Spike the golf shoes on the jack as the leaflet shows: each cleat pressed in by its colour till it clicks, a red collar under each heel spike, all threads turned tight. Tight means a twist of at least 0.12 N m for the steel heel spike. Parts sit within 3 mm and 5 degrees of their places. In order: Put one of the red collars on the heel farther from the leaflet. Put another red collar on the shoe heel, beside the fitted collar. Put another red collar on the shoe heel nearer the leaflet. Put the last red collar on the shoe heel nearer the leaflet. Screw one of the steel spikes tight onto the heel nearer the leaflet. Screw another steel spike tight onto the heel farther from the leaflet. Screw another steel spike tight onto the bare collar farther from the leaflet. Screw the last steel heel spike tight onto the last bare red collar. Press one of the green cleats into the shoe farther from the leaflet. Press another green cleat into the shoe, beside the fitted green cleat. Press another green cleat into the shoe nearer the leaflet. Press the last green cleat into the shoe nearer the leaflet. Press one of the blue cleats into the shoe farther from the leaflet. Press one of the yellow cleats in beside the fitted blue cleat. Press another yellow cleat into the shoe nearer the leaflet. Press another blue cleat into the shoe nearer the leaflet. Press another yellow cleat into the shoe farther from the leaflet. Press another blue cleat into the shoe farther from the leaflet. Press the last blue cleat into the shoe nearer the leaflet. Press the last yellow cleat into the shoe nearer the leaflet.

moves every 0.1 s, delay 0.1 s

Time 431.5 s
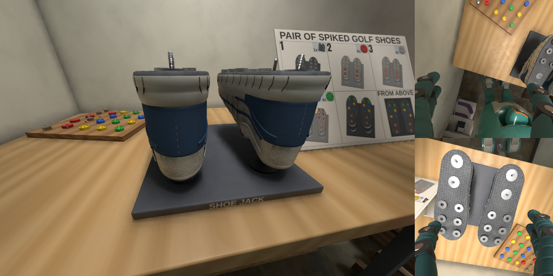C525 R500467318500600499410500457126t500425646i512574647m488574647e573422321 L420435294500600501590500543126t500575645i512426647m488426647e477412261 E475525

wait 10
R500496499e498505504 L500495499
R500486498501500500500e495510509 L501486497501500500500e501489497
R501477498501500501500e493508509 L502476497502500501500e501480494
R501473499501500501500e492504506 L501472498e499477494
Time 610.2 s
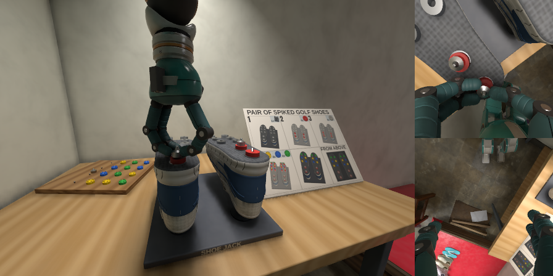C511 R579475257499600500430500572126t500425646i512574647m488574647e607450196 L486517312500600500582500443010t500516629i512489631m488488631e517425252 E546511

hold
hold
hold
Lt500497499i500503498m500503498
L500500500500498500500t500500499i500500501m500500501
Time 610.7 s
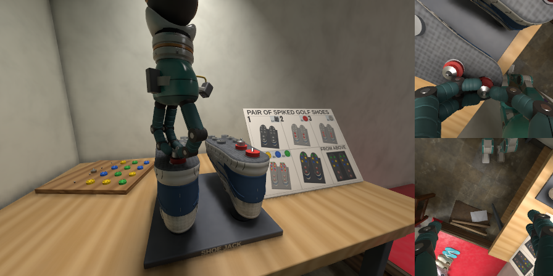C511 R580475257499600500430500572126t500425646i512574647m488574647e607450196 L486517312500600500570500428010t500516630i512489631m488488631e516424253 E546511

L500499500500493500500t500501500i500498500m500498500
L500498500500486500500t500503500i500497500m500497500
L500497500500469500500t500504500i500496500m500496500
L500497500500453500500m500497500
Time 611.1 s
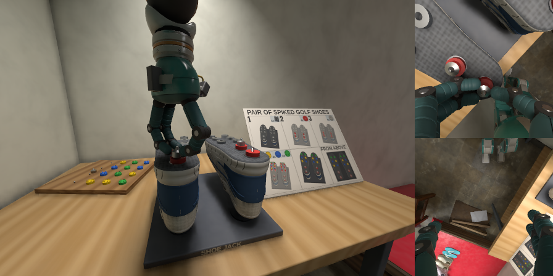C511 R579475257499600500430500572126t500425646i512574647m488574647e607450196 L486516312500600500581500441014t500518630i512487631m488486631e516424252 E546511

L500498500500446500500t500500499i500496500m500497500
L500499500500445499500t500499500e505510499
L500500500500445500500
L500501500500445500500t500499500
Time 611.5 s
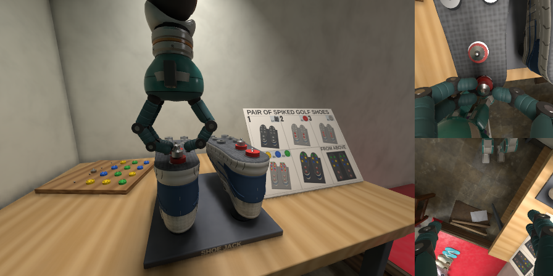C511 R579475257499600500430500572126t500425646i512574647m488574647e607450196 L486515312500600500598500518019t500520629i512483631m488483631e519429251 E546511

L500500500500445500500e505511499
L500500500500444500500
L500500500500444500500e504510499
L500501500500445500500
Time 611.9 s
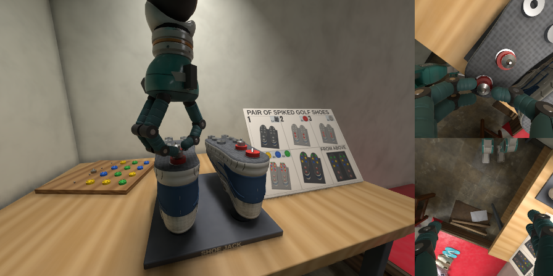C511 R579475257499600500430500572126t500425646i512574647m488574647e607450196 L486515312500600500552500585019t500519629i512483631m488483631e521435250 E546511

L500500500500445500500e504509498
L500500500500445500500
L500500500500445500500e503509500
L500500500500445500500e502505499
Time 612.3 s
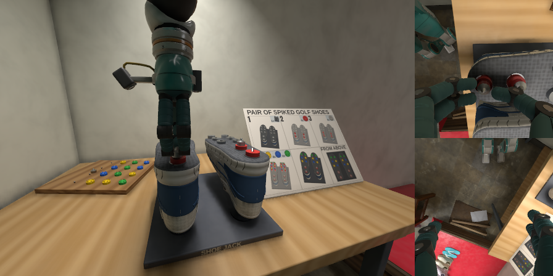C511 R579475257499600500430500572126t500425646i512574647m488574647e607450196 L486515312500600500472500596019t500519629i512483631m488483631e523439250 E546511

L500500500500445500500e501503500
L500500500500444500500e500500500
L500500500500444500500e500498499
L500500500500445500500e500499500
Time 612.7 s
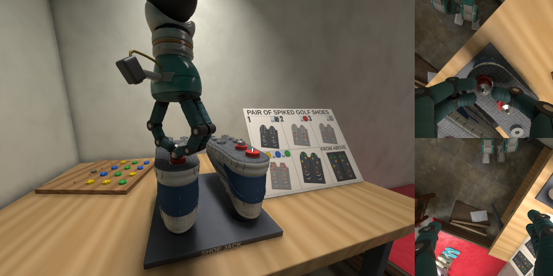C511 R579475257499600500430500572126t500425646i512574647m488574647e607450196 L486515312500600500410500543019t500519629i512483631m488483631e524441249 E546511

L499501500500445500500e501501500
L500499501500444500500e501501500
L500500500500444500500e500500500
L500500500500445500500e500498499
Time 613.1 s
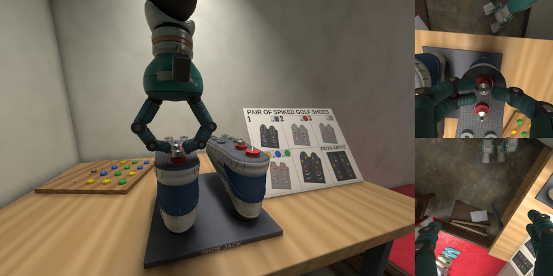C511 R579475257499600500430500572126t500425646i512574647m488574647e607450196 L486515312500600500408500462019t500519629i512483631m488483631e524441250 E546511

L500500500500445500500e500499500
L500501500500445500500e501501499
L500500500500445500500e500501501
L500502500500444500500e500501502
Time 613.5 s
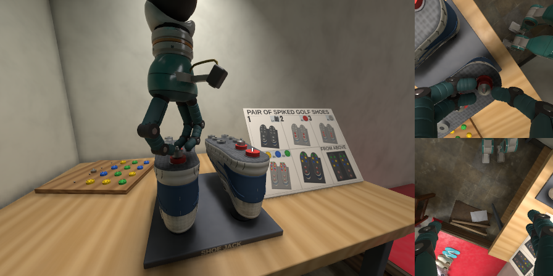C511 R579475257499600500430500572126t500425646i512574647m488574647e607450196 L486515312500600500476500403019t500519629i512483631m488483631e524441250 E546511

L500504500500444500500e501502501
L500504500500449500500e501501500
L500502500500468500500
hold
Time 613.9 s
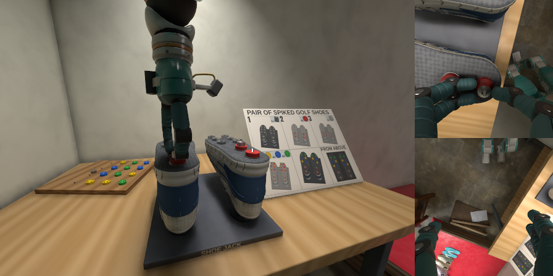C511 R579475257499600500430500572126t500425646i512574647m488574647e607450196 L486517312500600500541500409019t500519629i512483631m488483631e524442250 E546511

hold
L500501500500500500500
Li500499500
Lt500496500i500504500m500505500
Lt500495500i500505500
Lt500495500m500505500
